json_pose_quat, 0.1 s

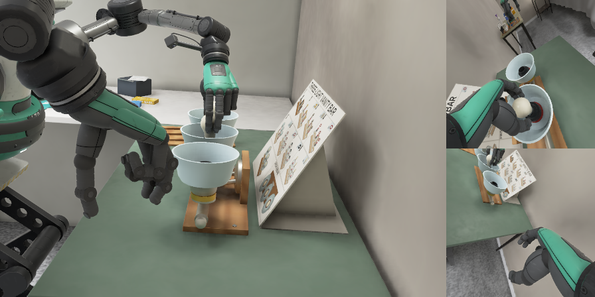R 424 -441 233, 1 -1 -100, 74 67 0, 62, tips 14 8 124, 23 85 125, 6 85 126, -10 40 66, -22 39 60. L 502 120 179, -1 1 -100, -22 98 1, 47, tips 15 -15 124, 24 -78 126, 6 -78 126, -10 -41 66, -21 -39 60. Base. Camera 534 -945 457, 0 95 -30, 100 2 6
{"right": {"position": [0.424, -0.441, 0.233], "rotation": [0.005, 0.406, 0.914, -0.003], "gripper": 0.062, "thumb": [0.014, 0.008, 0.124], "index": [0.023, 0.085, 0.125], "middle": [0.006, 0.085, 0.126], "ring": [-0.010, 0.040, 0.066], "little": [-0.022, 0.039, 0.060]}, "left": {"position": [0.502, 0.120, 0.179], "rotation": [0.006, 0.109, -0.994, -0.005], "gripper": 0.047, "thumb": [0.015, -0.015, 0.124], "index": [0.024, -0.078, 0.126], "middle": [0.006, -0.078, 0.126], "ring": [-0.010, -0.041, 0.066], "little": [-0.021, -0.039, 0.060]}, "base": [0.000, 0.000, 0.000]}

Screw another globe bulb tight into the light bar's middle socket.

{"right": {"position": [0.424, -0.441, 0.232], "thumb": [0.015, 0.008, 0.124], "ring": [-0.010, 0.041, 0.065], "little": [-0.021, 0.039, 0.060]}, "left": {"position": [0.501, 0.119, 0.180], "rotation": [0.003, 0.321, -0.947, -0.004], "gripper": 0.048, "thumb": [0.015, -0.016, 0.124], "ring": [-0.010, -0.041, 0.065], "little": [-0.022, -0.039, 0.060]}}
